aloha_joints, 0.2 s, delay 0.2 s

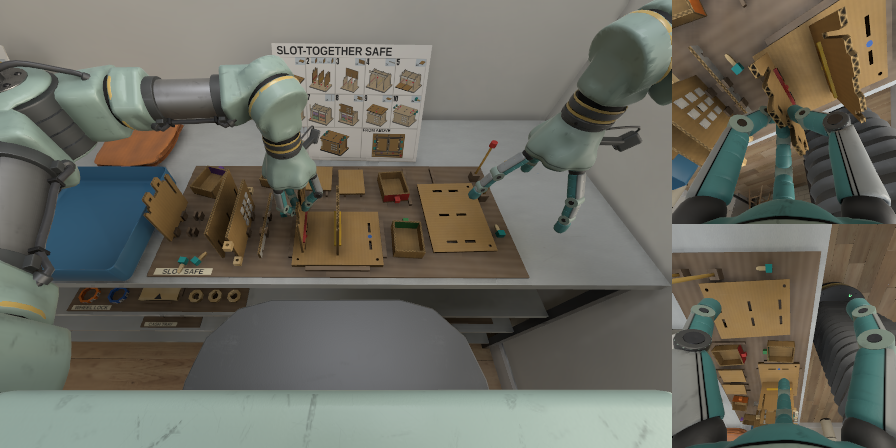R joints 99 64 -86 115 -124 122 40, 421 -337 198, 0 0 -100, -86 51 0, 142, tips 0 -82 147, 71 41 147, -71 41 147. L joints 93 27 -93 110 -121 105 -39, 448 79 129, 0 -3 -100, 3 -100 3, 2, tips 0 13 146, 6 -4 146, -6 -4 145. Torso joints 374. Base. Head 0 54. Camera 99 -2 558, 58 0 -82, 0 -100 0
[1.625, 0.477, -1.615, 1.920, -2.103, 1.825, -0.678, 0.01, 0.000, 0.013, 0.146, 0.006, -0.004, 0.146, -0.006, -0.004, 0.145, 1.731, 1.123, -1.509, 2.015, -2.159, 2.132, 0.706, 1.00, 0.000, -0.082, 0.147, 0.071, 0.041, 0.147, -0.071, 0.041, 0.147, 0.374, 0.000, 0.000, 0.000, -0.001, 0.951]

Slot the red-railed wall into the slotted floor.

[1.624, 0.477, -1.618, 1.921, -2.109, 1.820, -0.674, 0.00, 0.000, -0.001, 0.139, -0.006, 0.006, 0.137, 0.008, 0.004, 0.136, 1.730, 1.121, -1.510, 2.012, -2.159, 2.132, 0.705, 1.00, 0.000, -0.082, 0.147, 0.071, 0.041, 0.147, -0.071, 0.041, 0.147, 0.374, 0.000, 0.000, 0.000, -0.001, 0.951]
